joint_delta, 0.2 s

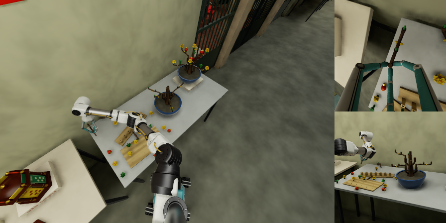R joints 61 42 -32 68 72 -101 151, 691 -399 104, 9 33 -94, -74 -61 -29, 10, tips 0 -12 198, 10 6 199, -9 6 198. Torso joints 323. Base. Head -83 58. Camera 35 -78 1054, 6 -53 -85, -99 -12 0

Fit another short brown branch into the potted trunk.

R501500500499500499500490t500512496i480487491m516490493 B500500500 E500500
